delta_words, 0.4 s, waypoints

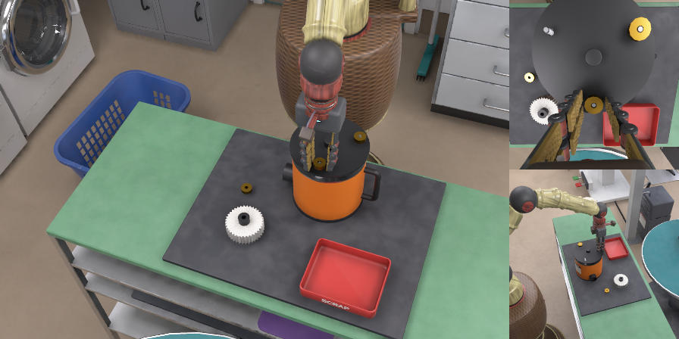R 68 1043 862, 0 100 0, 94 0 -35, 34. Base. Camera 2124, -5 78 63, 100 7 0

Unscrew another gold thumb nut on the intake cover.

R away 1 cw 17 open 1 B500500500
